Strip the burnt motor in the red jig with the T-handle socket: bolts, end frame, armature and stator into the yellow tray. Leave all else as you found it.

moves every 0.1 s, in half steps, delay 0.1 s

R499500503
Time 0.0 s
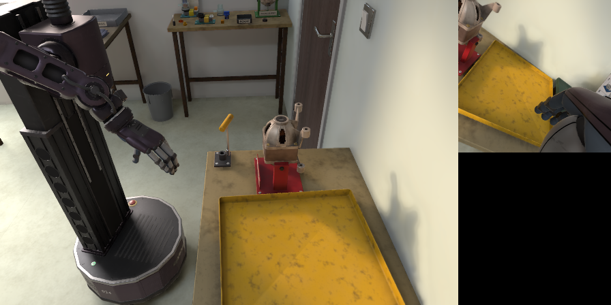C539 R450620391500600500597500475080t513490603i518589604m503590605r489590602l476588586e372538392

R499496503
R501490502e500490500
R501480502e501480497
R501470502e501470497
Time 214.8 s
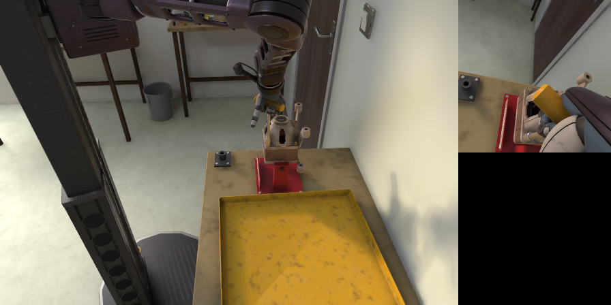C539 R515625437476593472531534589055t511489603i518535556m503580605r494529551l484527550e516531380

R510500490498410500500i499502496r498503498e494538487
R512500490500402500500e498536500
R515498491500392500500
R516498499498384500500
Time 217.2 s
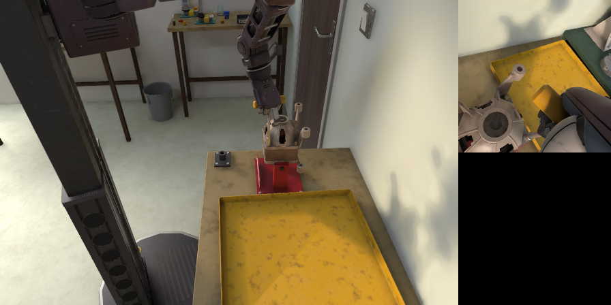C539 R521624448498593537542535416055t511489603i517535555m503580605r492530551l484527550e519523411

hold
hold
hold
R498498502500514500500e501512494
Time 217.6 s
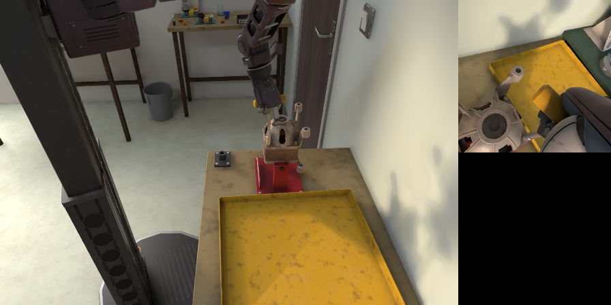C539 R521623447498593537542535416055t511489603i517535555m503580605r492530551l484527550e519523411

R502498500500532500500e503526481
R507498495500558500500e504538467
R513498492500582500500e502538477
R512500488500600500500e500530490
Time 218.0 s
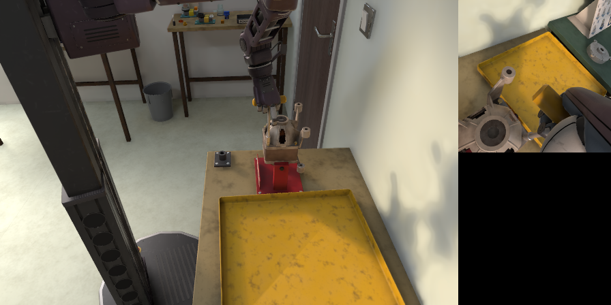C539 R523623446509593536514535407055t511489603i517535555m503580605r492530551l484527550e519529406

R510500488500610500500e500522490
R507498485500616500500e500516488
R503498481500614500500
R499498480500614498500
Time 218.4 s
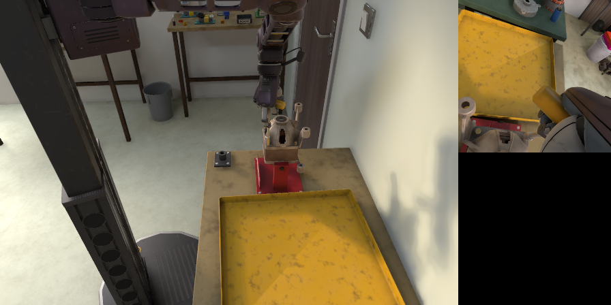C539 R526623443533593518441535427055t511489603i517535555m503580605r492530551l484527550e519533403

R494500479500614498500
R491498481500616500500e497506460
R487498484500616500500e497502458
R482498487500616500500e493498450
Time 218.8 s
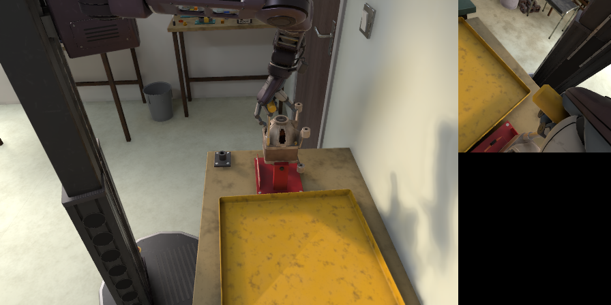C539 R526623437535593487406535496055t511489603i517535555m503580605r492530551l484527550e519535395

R478498490500614500500e489508439
R477498494500616498500
R477500496500616498500
R476498502502616500500
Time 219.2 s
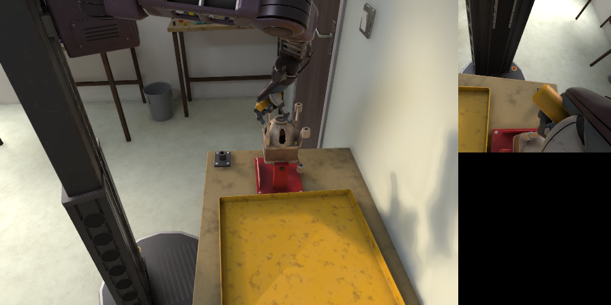C539 R521623434514592464436536568055t511489603i517535555m503580605r492530551l484527550e516536383

R477498508502616500500e483506448
R480498512500612500500e484508456
R482498513500606500500e486510466
R485498517500608500500
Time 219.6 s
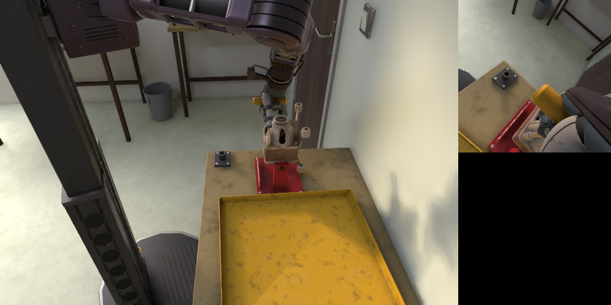C539 R516623436484593466507536593055t511489603i517535555m503580605r492530551l484527550e513537374

R487498520500610500500
R492500522502612500500
R496500523502614500500
R502500522502612498500
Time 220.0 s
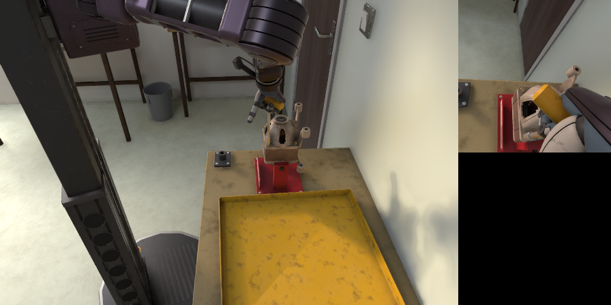C539 R513623440464593489572535559055t511489603i517535555m503580605r492530551l484527550e511544371

R505498519500602498500e501532518
R505498515500578500500e503520520
R504500511500552500500e503514516
R501500506500528500500e501508508
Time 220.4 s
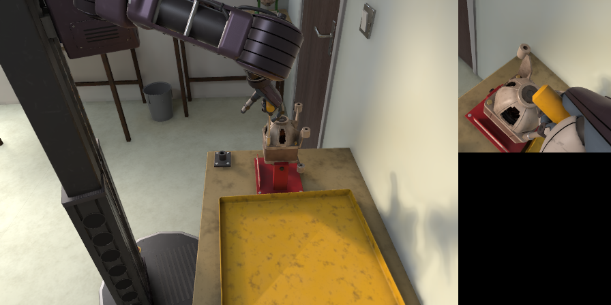C539 R515623445465593513594535502055t511489603i517535555m503580605r492530551l484527550e511550375

R498500502500512498500
R498500500
R498502500
R496504503
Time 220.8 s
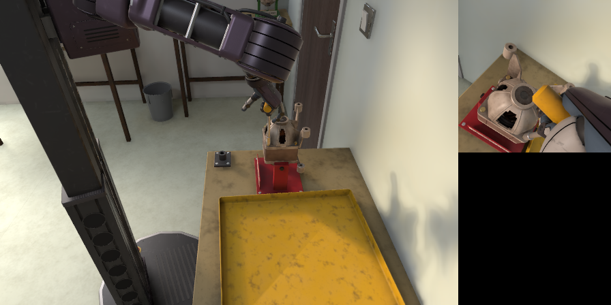C539 R515623445467593517594535494055t511489603i517535555m503580605r492530551l484527550e511551375

R496506503
R498506500
R498502500
hold
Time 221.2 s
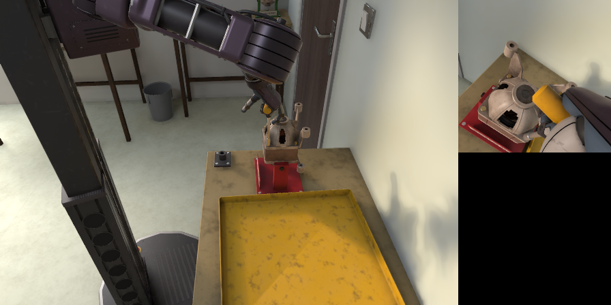C539 R515625445467593516594535494055t511489603i517535555m503580605r492530551l484527550e511551376

hold
R496498499500486500500
R495498497500468500500
R494498491500442500500
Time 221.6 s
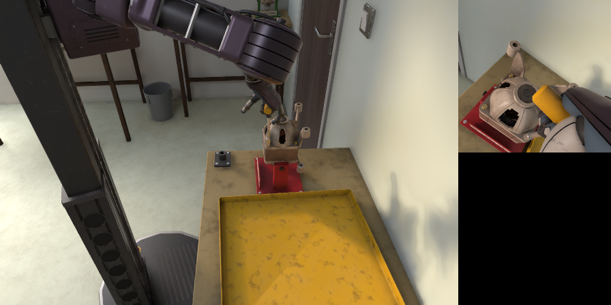C539 R515625444465593513594535504055t511489603i517535555m503580605r492530551l484527550e511551374

R492498487500418500500e499470480
R493498483500400500500e504458485
R497498482500390500500e508456497
R501498482500388500500e511454506
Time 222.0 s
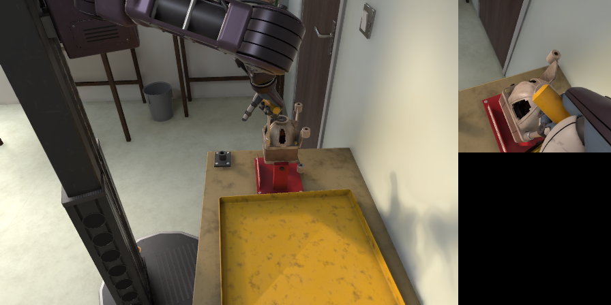C539 R513625440465593487569535563055t511489603i517535555m503580605r492530551l484527550e511543372

R505498483500390500500e513462518
R510498486498390500500
R512496488498392500500
R515496491500390500500
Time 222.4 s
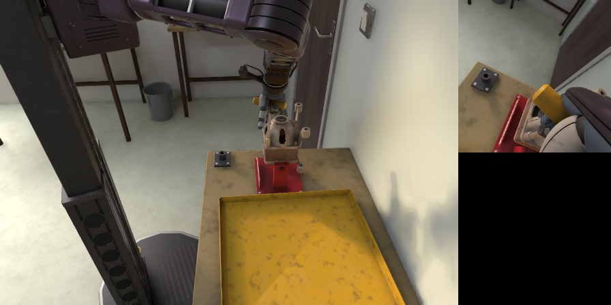C539 R516625436485592465502536593055t511489603i517535555m503580605r492530551l484527550e514537377

R515498493500388500500
R516498497500384500500
R516498501500384500500e512506547
R517498507500384500500e513500555
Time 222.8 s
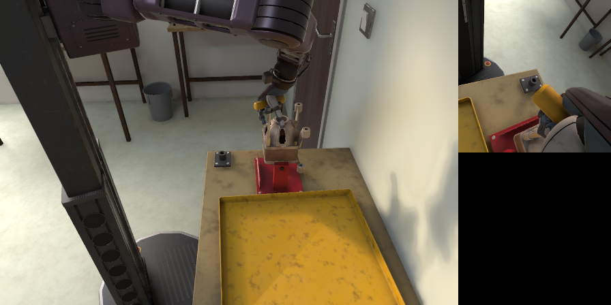C539 R521625434515593465432535565055t511489603i517535555m503580605r492530551l484528550e516539385

R518498511500384500500e511500555
R513498514500384500500e509500551
R511498516500384500500e506498546
R507498519500386498500e505492542
